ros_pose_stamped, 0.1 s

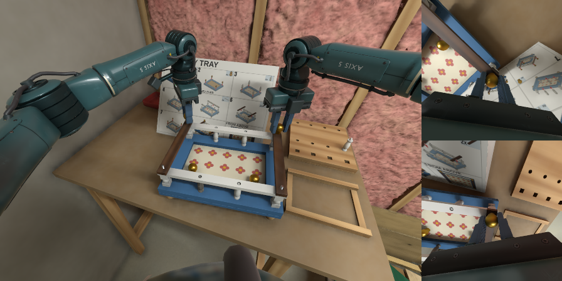R 570 -133 150, -1 0 -100, 29 -96 0, 25. L 594 147 150, 0 1 -100, 89 46 1, 26. Base. Head 7 41. Camera 113 11 482, 75 10 -66, 13 -99 0
right_pose: {position: {x: 0.5697, y: -0.1332, z: 0.1495}, orientation: {x: -0.989, y: -0.145, z: 0.003, w: 0.001}}
right_gripper: {position: 0.0254}
left_pose: {position: {x: 0.5936, y: 0.1469, z: 0.1496}, orientation: {x: -0.518, y: -0.855, z: -0.004, w: 0.000}}
left_gripper: {position: 0.0256}
base: {forward: 0.0000, left: 0.0000, turn_left: 0.000}
head: {pan: 0.128, tilt: 0.720}

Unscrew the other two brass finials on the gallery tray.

right_pose: {position: {x: 0.5698, y: -0.1329, z: 0.1495}, orientation: {x: -0.992, y: -0.128, z: 0.003, w: 0.001}}
right_gripper: {position: 0.0354}
left_pose: {position: {x: 0.5937, y: 0.1467, z: 0.1497}, orientation: {x: -0.533, y: -0.846, z: -0.001, w: 0.003}}
left_gripper: {position: 0.0406}
head: {pan: 0.130, tilt: 0.720}
